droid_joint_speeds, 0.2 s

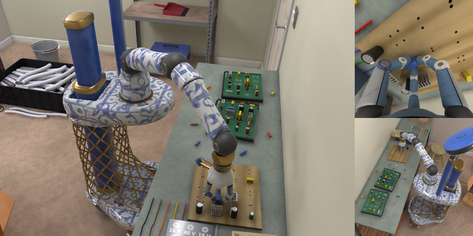R joints 42 64 -6 56 5 61 -81, 501 -429 35, -1 0 -100, 83 56 0, 14, tips 0 -16 146, 13 7 146, -13 7 146. Torso joints 539. Base. Camera 517 -1170 940, -17 78 -61, 98 22 0

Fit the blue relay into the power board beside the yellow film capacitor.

[0.00, -0.05, 0.00, 0.00, -0.01, 0.06, 0.00, 1.00, 0.000, 0.005, -0.004, 0.000, 0.000, 0.000, 0.000, 0.000, 0.000, 0.000, 0.000, 0.000, 0.00]
